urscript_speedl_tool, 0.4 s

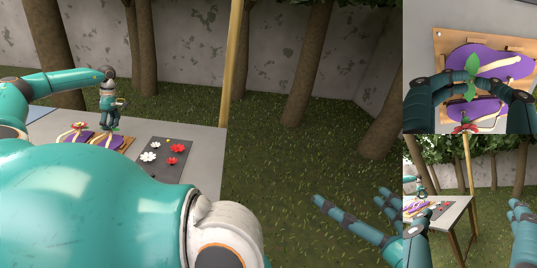R 301 295 289, -20 7 98, 98 8 19, 126, tips 0 -75 146, 12 74 147, -12 74 147. L -368 479 828, -2 99 -17, -11 -17 -98, 8, tips 0 16 130, 12 -9 130, -12 -9 131. Base. Camera 551, 3 50 86, 100 -6 0

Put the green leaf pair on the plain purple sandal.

speedl(in_tool([0.000, 0.000, 0.000, 0.00, 0.00, 0.00]), a=5) # right
rq_move(0) # right
set_thumb([0.000, 0.000, 0.000]) # right
set_index([0.000, 0.000, 0.000]) # right
set_middle([0.000, 0.000, 0.000]) # right
speedl(in_tool([0.000, -0.004, 0.021, 0.00, 0.00, 0.00]), a=5) # left
rq_move(255) # left
set_thumb([0.000, 0.000, 0.000]) # left
set_index([0.000, 0.000, 0.000]) # left
set_middle([0.000, 0.000, 0.000]) # left
set_base([0.000, 0.000, 0.000])
